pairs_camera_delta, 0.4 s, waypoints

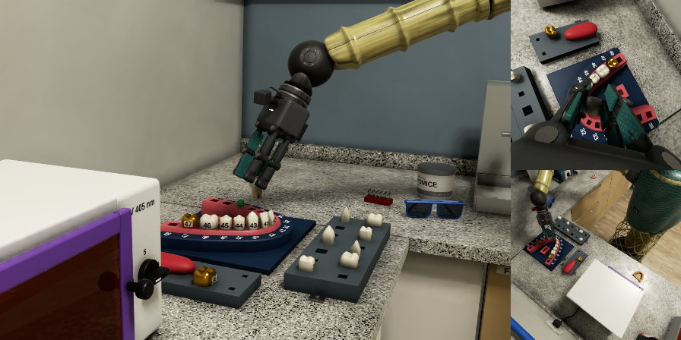R -4 6 1035, -47 88 -4, -46 -20 86, 26. Base. Camera 380, 2 -97 -23

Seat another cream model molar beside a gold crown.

position x=-101 y=+2 z=-11 rotation rx=+0.3 ry=+24.6 rz=+6.2 grip=-26 | base forward=+0 left=+0 turn_left=+0.0
